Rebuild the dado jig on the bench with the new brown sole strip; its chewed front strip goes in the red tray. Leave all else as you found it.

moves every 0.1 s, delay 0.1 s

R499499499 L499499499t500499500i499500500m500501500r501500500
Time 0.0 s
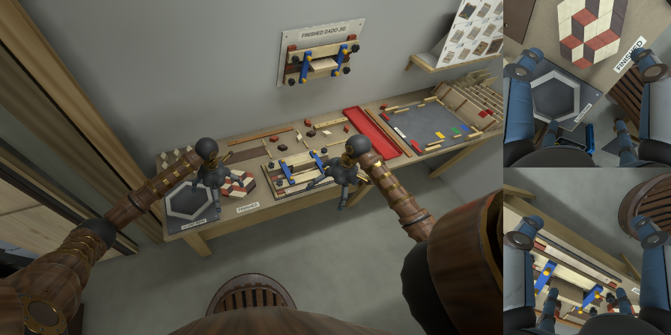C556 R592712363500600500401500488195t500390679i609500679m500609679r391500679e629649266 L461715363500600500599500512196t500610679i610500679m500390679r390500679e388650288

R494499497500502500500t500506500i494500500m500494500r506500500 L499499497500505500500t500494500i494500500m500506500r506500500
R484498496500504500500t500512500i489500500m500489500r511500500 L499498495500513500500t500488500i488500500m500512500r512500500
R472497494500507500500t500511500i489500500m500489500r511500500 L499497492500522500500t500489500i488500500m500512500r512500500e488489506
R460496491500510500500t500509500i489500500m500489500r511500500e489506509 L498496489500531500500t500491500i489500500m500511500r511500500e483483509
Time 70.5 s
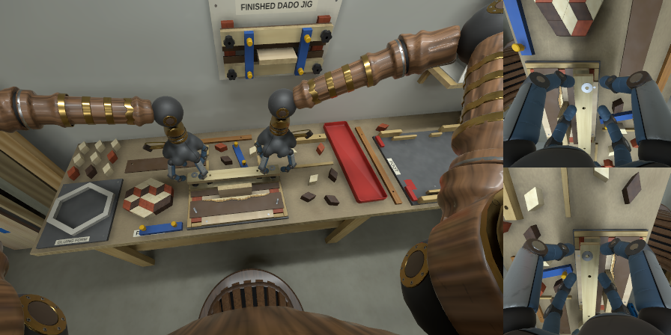C557 R522669366500600500437500422071t500455679i546500679m500546679r455500679e609545346 L443668358500600500422500563071t500545679i545500679m500455679r454500679e357562312

Rt500512500i489500500m500489500r511500500 Lt500489500i489500500m500511500r511500500
Rt500512500i488500500m500488500r512500500 Lt500489500i488500500m500512500r512500500
Rt500513500i488500500m500488500r512499500 Lt500488500i487500500m500512500r512500500
Rt500513500i487500500m500488500r512499500 Lt500488500i487500500m500512500r512500500
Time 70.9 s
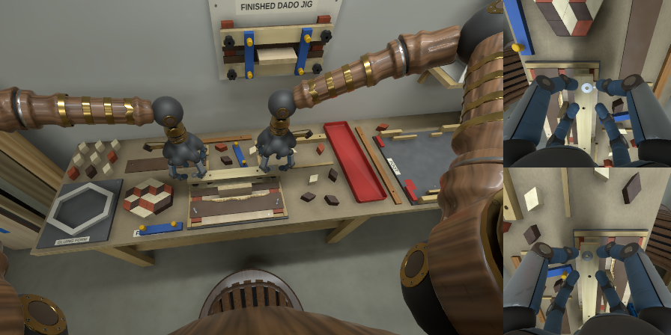C557 R522669366500600500437500422050t500466679i536500679m500536679r465500679e609545346 L443668358500600500422500563050t500535679i535500679m500465679r464500679e357562312

Rt500513500i487500500m500488500r513500500 Lt500488500i487500500m500513500r512500500
Rt500506500i489500500m500488500r511500500 Li494500500m500511500r512500500
Rt500504499m500494499r506500499 Lt500495500i494500499m500506499r506500499
Rt500502499i497500498 Lt500499500r502500499
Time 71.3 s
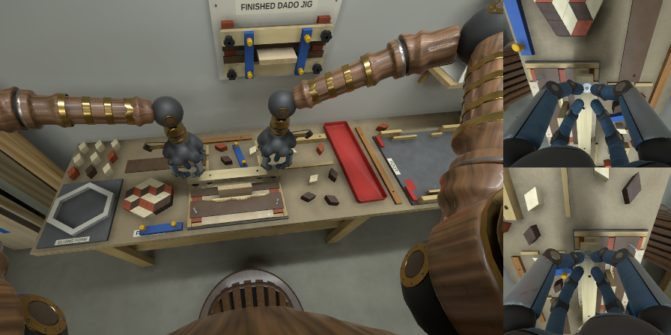C557 R522669366500600500437500422024t500479679i522500680m500522680r478500680e609545346 L443668358500600500422500563024t500522679i523500680m500478680r478500679e357562312

Rt500501500i498500500m500498500r502500500 Lt500496498i491500497m500506497r505500497
R500502499i499500500m500498500r501500500 L501502499t500499500i498500500m500501500r502500500
R500507498 L500508498t500497499i497500498m500504498r504500499e503505503
R500510498 L500511498t500495497i493500496m500508496r507500496e502506503
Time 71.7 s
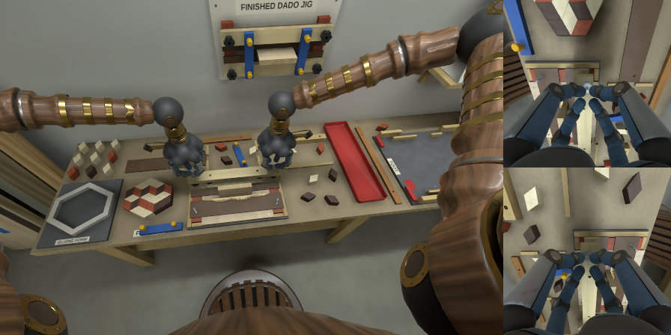C557 R522669366500600500437500422020t500480679i520500679m500520679r480500679e609545346 L443669358500600500422500563018t500519678i517500678m500482678r481500678e357562312

R500510499 L500510499t500500501i502500501m500499501r499500501e501506502
R500509499 L500508499
R500508498 L500508499
R500504499 L500504499
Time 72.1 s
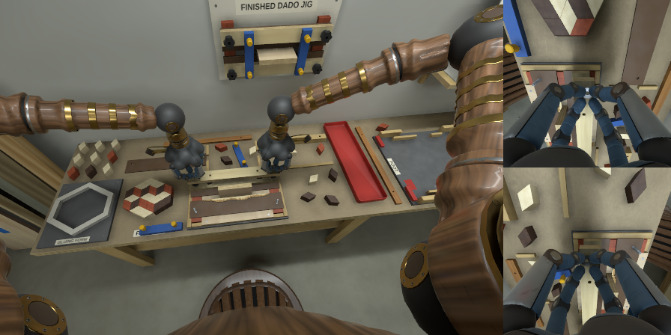C557 R521674366500600500437500422019t500480679i519500679m500519679r481500679e609548347 L443674358500600500422500563017t500519679i518500678m500482678r482500678e358565313

hold
L501500499
hold
Lt500501500
R500500499 L500500499
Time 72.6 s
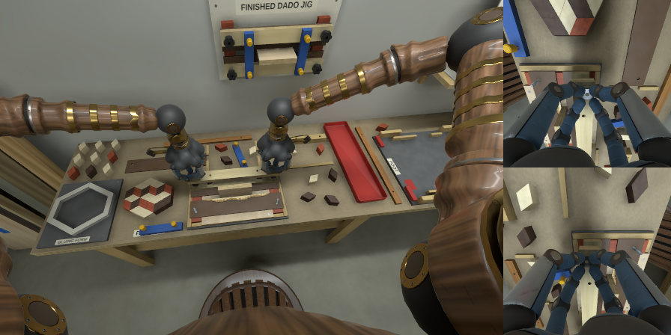C557 R521675366500600500437500422019t500480679i519500679m500519679r481500679e608549347 L443675358500600500422500563018t500519679i519500679m500481679r481500679e358566313

hold
R500501499t500501500 L500501499t500501500
hold
Li501499500
hold
Lm501499500
Rt500505500i495500500m500495500r505500500 Lt500496500i496500500m500504500r504500500
hold
Rt500505500i495500500m500495500r505500500 Lt500496500r505500500
Rt500505500i495500500m500495500r505500500 Lt500495500i495500500m500505500r505500500
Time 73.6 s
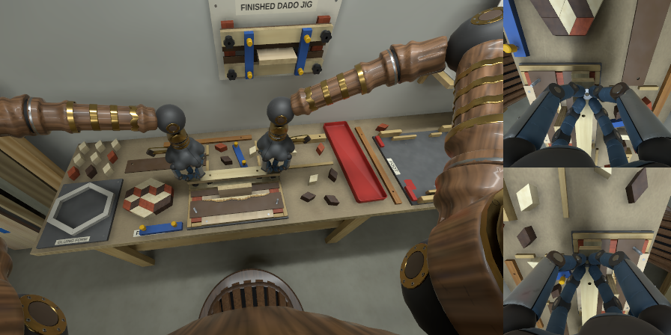C557 R521675366500600500437500422012t500485679i516500679m500516679r483500679e608549347 L443675358500600500422500563013t500517679i517500679m500484679r483500679e358566313

Rt500505500i495500500m500495500r505500500 Lr505500500
Rt500505500i499500500m500499500r501500500 Lt500495500i500501500m500505500r502500500
Rt500505500i497500499m500497499r503500499 Lt500495500i501500499m500500499r500500499
Rt500504497i493500496m500493496r507500496 Lt500499499i497500498m500503498r504500498
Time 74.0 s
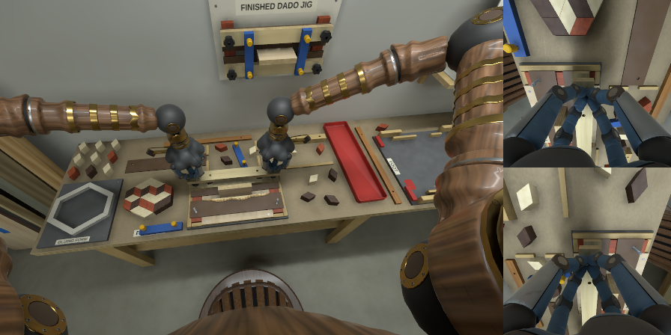C556 R521675366500600500437500422006t500489680i514500680m500514680r486500680e608549348 L443675359500600500422500563006t500512679i515500680m500487680r486500680e358566313

Rt500506495i490500494m500489494r510500494 Lt500496497i492500497m500508496r508500496
Lt500496496i490500496m500510495r510501495
Rt500506496
hold
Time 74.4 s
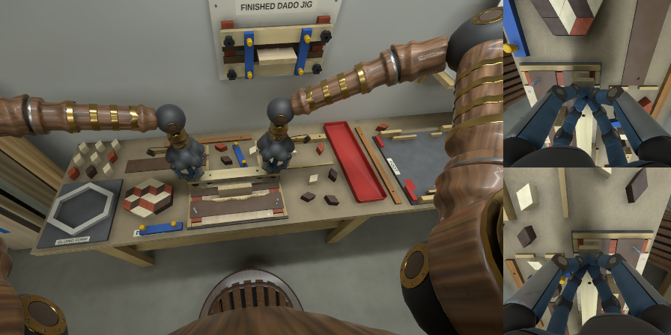C556 R521675366500600500437500422006t500489679i514500680m500514680r486500680e608549347 L443675358500600500422500563006t500512679i515500679m500487679r486500679e358566313

L500501499
hold
hold
R500499499 L500499499
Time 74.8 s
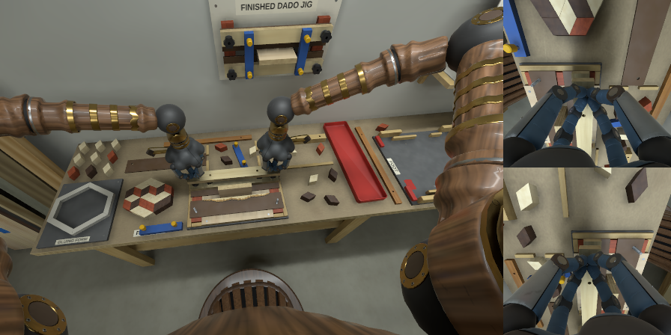C556 R521675366500600500437500422006t500488679i514500680m500514680r486500680e608549347 L443675358500600500422500563006t500512679i514500679m499487679r486501679e358566313

R500497499 L501497498
R501496498 L500496497
R502496497 L499496496
R503498495 L499498494
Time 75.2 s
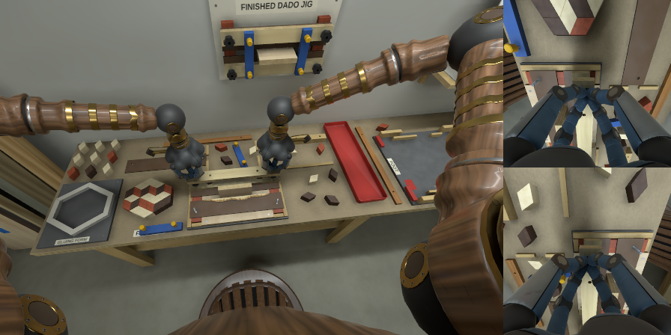C557 R521674366500600500437500422004t500489679i513501679m499513679r486500679e609549347 L443674358500600500422500563005t500512678i514500679m499488679r487501679e358565312

R503500495 L499500493
R502502497 L499502495
R501503499 L500503498
hold
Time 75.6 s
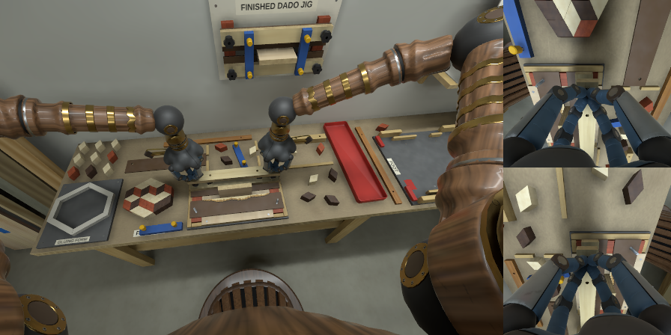C557 R522674365500600500437500422004t500489679i513501679m499513679r486500679e610549347 L443674356500600500422500563005t500512678i514500679m499488679r487501679e356565312

hold
hold
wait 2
R500500499
L500499499
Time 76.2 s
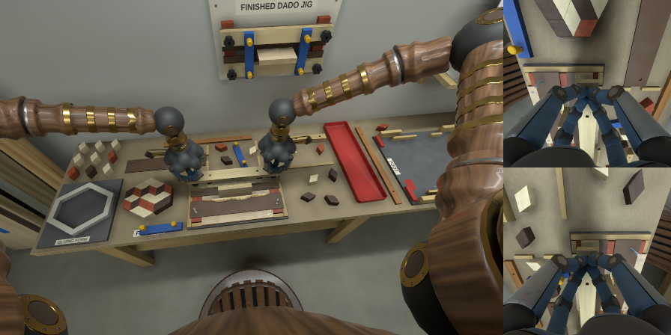C557 R522675365500600500437500422004t500489679i513501679m499513679r486500679e610549346 L443675356500600500422500563005t500512678i514500679m499488679r487501679e357566312

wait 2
Ri491499495m501491495
Rt500501498i496499497m501496497r504500497 Lt500500499i497500497m501503497r504499497
Rt500491500i506499499m501506499r494500499 Lt500508500i506500499m501493499r494499499
Rt500486500i513499500m501513500r488500500 Lt500514501i512500500m501486500r487499500
Rt500486501i514500501m500514501r487500501 Lt500513501i513500501r486499501
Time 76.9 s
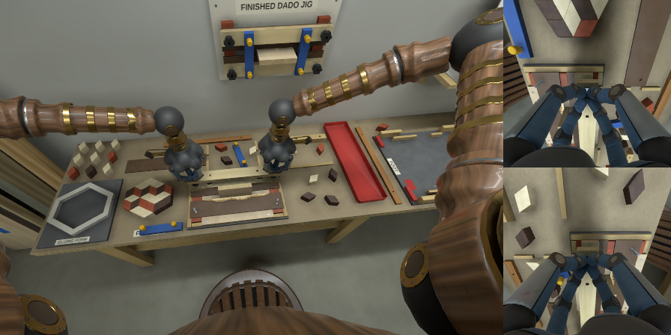C557 R522675365500600500437500422010t500485678i515500678m500514678r485500678e609549346 L443675356500600500422500563011t500516678i516500678m500486677r485500678e357565312

Ri510500501r491500501 Lr490500501
Ri504500500
Li501500500r499500500
R500499499 L500499499
R500496499 L500497499
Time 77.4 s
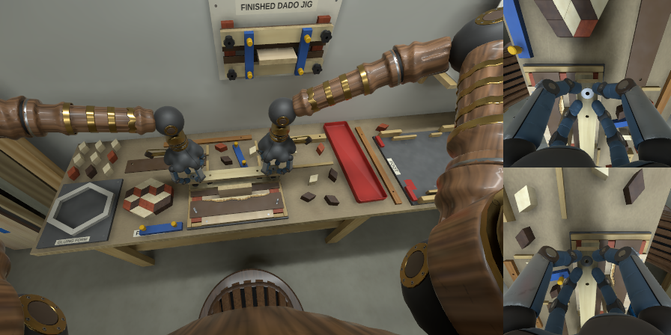C557 R522675365500600500437500422033t500473679i527500679m500527679r474500679e609549346 L443675356500600500422500563033t500527679i527500679m500474679r473500679e357565312

R500493499 L500493499
R501490499 L500489499
R501488499e499491499 L500488499
R500491499 L500492499
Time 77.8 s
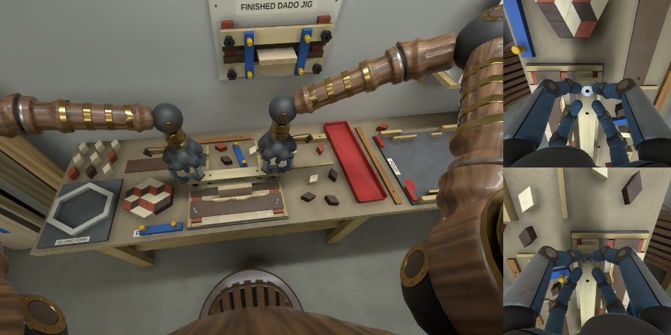C557 R522672365500600500437500422034t500473679i527500679m500527679r474500679e610548346 L442671356500600500422500563033t500527679i527500679m500474679r473500679e356564311

hold
hold
hold
R500506498t500506500i495500500m500494500r505500500 L501499499
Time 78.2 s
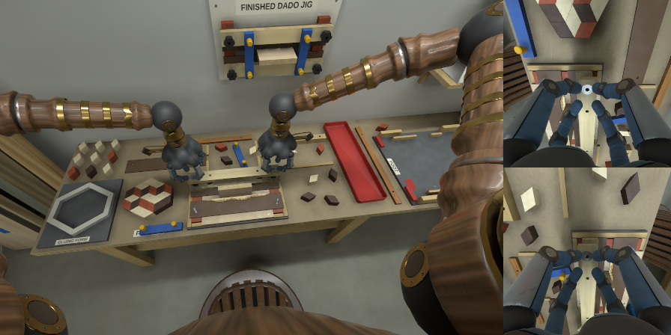C557 R522670365500600500437500422034t500473679i527500679m500527679r474500679e610545346 L442670356500600500422500563033t500527679i527500679m500474679r473500679e356563311

R500511497
R500511497t500506500m500494500r506500500
R501508499t500502499i499500500m500498499r502500499
R501504499t500505498i494500498m500494497r506500497
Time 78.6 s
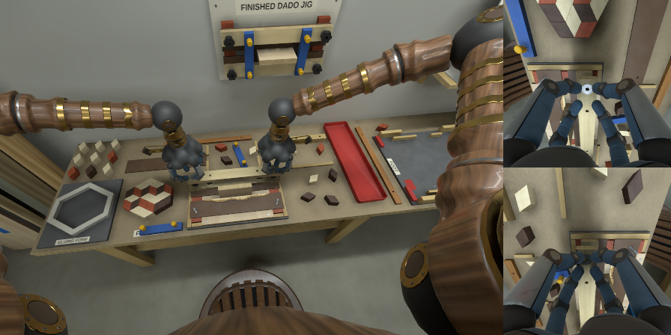C557 R522674364500600500437500422022t500480679i522500679m500521679r479500679e609548346 L442670356500600500422500563033t500527679i527500679m500474679r473500679e356563311

R500501499t500501500i497500500m500498500r502500500
Ri499500500m500499500r500501500
Rt500502499i497500499m500496499r504500499
Rt500498501i500500501m500501501r500500501
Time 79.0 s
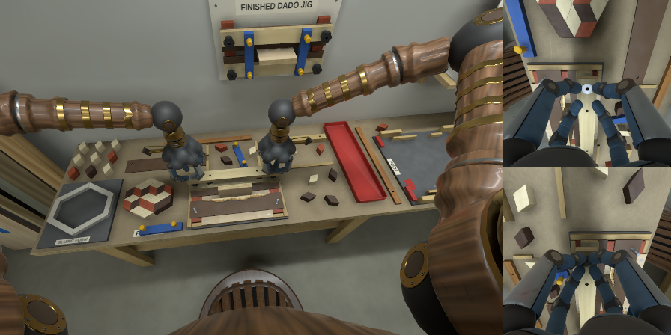C557 R522675364500600500437500422017t500482679i519500678m500518678r481500678e609549347 L442670356500600500422500563033t500527679i527500679m500474679r473500679e356563311

Rt500504501i496500501m500496501r503500501
Rt500503501i497500501m500497501r503500501
Rt500504500i495500500m500496500r504500500
Rt500503498i495500498m500495498r505500498
Rt500506497i492500496m500492496r508500496
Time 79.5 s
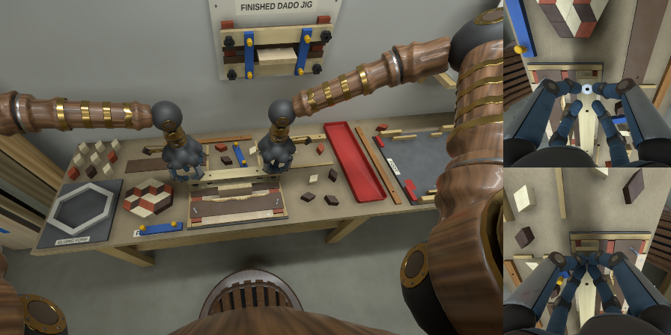C557 R522675364500600500437500422009t500486679i516500679m500514679r485500679e609549347 L442670356500600500422500563033t500527679i527500679m500474679r473500679e356563311

Ri493500496
Rm500493496r507500496
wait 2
Rt500502499i495500497m500494497r506500497
Rt500496500i501500499m500502499r499500499
Rt500489501i509500500m500510500r491501500
Rt500486501i513500501m500514501r487501501
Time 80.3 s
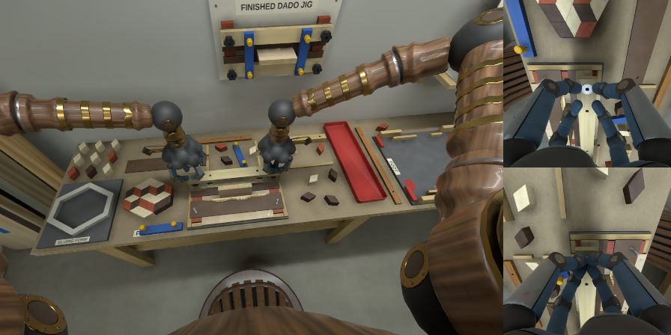C557 R522675364500600500437500422007t500486678i514500678m500513677r486499678e609549347 L442670356500600500422500563033t500527679i527500679m500474679r473500679e356563311

hold
Rt500492501r493500501
hold
Rt500497500i502501500
R500498499
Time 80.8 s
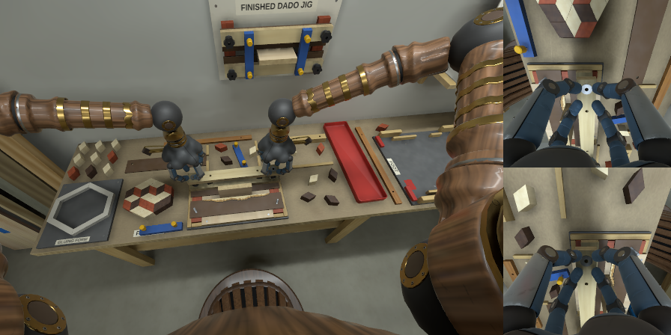C557 R522675364500600500437500422033t500473679i526500679m500526679r474500679e609549347 L442670356500600500422500563033t500527679i527500679m500474679r473500679e356563311

R500496499
R501492499t500501500
R501488498t500502500
R500488498
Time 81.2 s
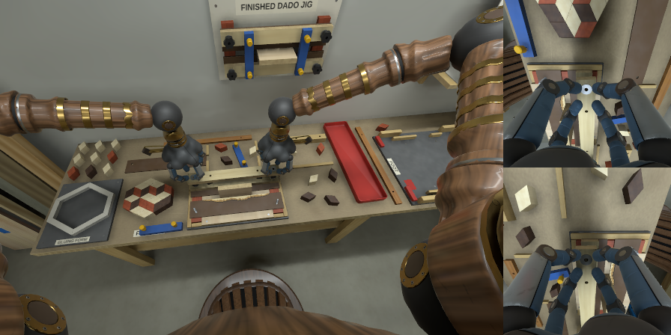C557 R522673364500600500437500422035t500471679i527500679m500526679r473500679e610548346 L443670356500600500422500563033t500527679i527500679m500474679r473500679e356563311

hold
R500498499
hold
hold
R507500490t500495500i505500500m500506500r495500500e502497498 L505498497500489500500t500505500i505500500m500495500r495500500
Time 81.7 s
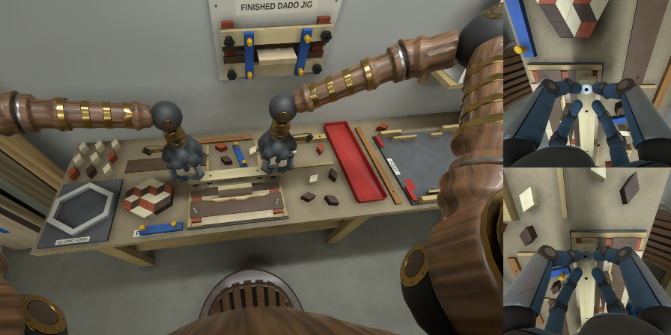C557 R522670364500600500437500422034t500473679i527500679m500526679r473500679e610546346 L442670356500600500422500563033t500527679i527500679m500474679r473500679e356563311

R514500480t500489500i510500500m500511500r489500500 L511497494500478500500t500511500i510500500m500489500r490500500e504504505
R521502472t500485500i515500500m500516500r484500500 L516497492500469500500t500515500i515500500m500484500r485500500e507506509
R526504467t500483500i518500500m500518500r482500500 L519499491500462500500t500515500i516500500m500483500r484500500e509510509
R527504466t500482500i519500500m500519500r481500500 L520500490500459500500t500510500
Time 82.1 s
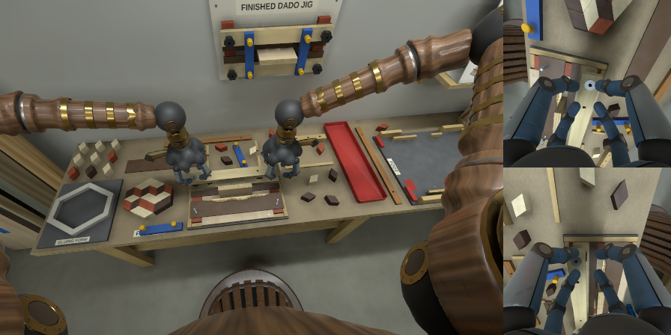C557 R528671357500600500437500422053t500463679i535500679m500535679r464500679e615544343 L447669354500600500407500537052t500537679i535500679m500465679r465500679e358564313

R526504467t500482500i519500500m500519500r481500500 L520500491500459500500
R523504469t500487500i514500500m500514500r486500500 L519500491500459500500e510515509
R516503477 L520500491500458500500e512515510
R509501486 L520500491500458500500e511516509
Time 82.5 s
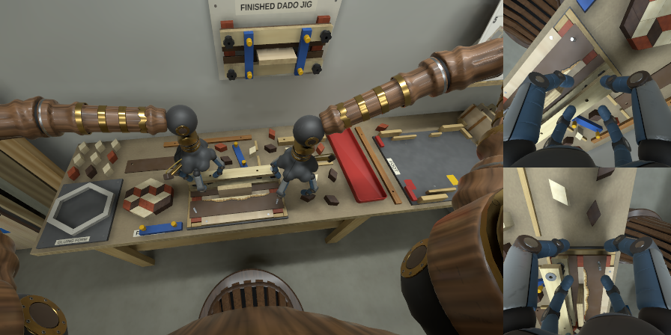C557 R538673343499600501437500422096t500441679i557500679m500557679r443500679e624544336 L455669351500600500403500476074t500546679i546500679m500453679r454500679e361570316

R504500493 L519501490500458500500e511518508
L519501490500458500500e510519507
R500500498 L519500491500459500500e512520507
L519500491500459500500e512519507
